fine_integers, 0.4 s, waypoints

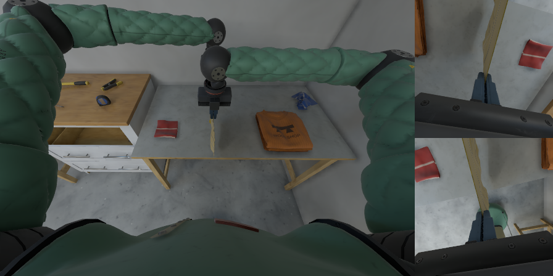R 547 -25 1162, 9 0 -100, -1 -100 0, 2. L 789 -27 1161, 4 0 -100, 1 100 0, 2. Base. Head 0 53. Camera 141 -1 1552, 60 0 -80, 0 -100 0
54651,-2455,116200,-31375,109,-1460,190,78906,-2667,116074,172,30974,22,190,0,0,0,1,9191

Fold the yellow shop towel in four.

54547,-4302,116226,-31397,109,-1350,0,79111,-4442,116210,147,30923,-8,0,0,6,6,-13,9187
